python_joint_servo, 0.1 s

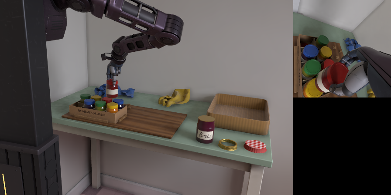R joints 51 62 -86 124 33 -44 40, 394 -132 998, 0 1 -100, 78 62 0, 45, tips 13 10 104, 20 68 105, 5 68 105, -8 35 48, -18 35 43. Torso joints 852. Base. Camera -751 -594 1315, 92 24 -30, 26 -97 3
arm.servo_j([0.885, 1.076, -1.505, 2.164, 0.581, -0.769, 0.701])
arm.gripper.move(0.045)
arm.move_thumb(0.013, 0.010, 0.104)
arm.move_index(0.020, 0.068, 0.105)
arm.move_middle(0.005, 0.068, 0.105)
arm.move_ring(-0.008, 0.035, 0.048)
arm.move_little(-0.018, 0.035, 0.043)
torso.move(0.852)
base.move(0.000, 0.000, 0.000)

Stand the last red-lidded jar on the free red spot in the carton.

arm.servo_j([0.916, 0.889, -1.497, 2.195, 0.526, -0.966, 0.822])
arm.gripper.move(0.031)
arm.move_thumb(0.015, 0.033, 0.100)
arm.move_index(0.019, 0.056, 0.104)
arm.move_middle(0.005, 0.055, 0.102)
arm.move_ring(-0.008, 0.035, 0.047)
arm.move_little(-0.018, 0.034, 0.044)
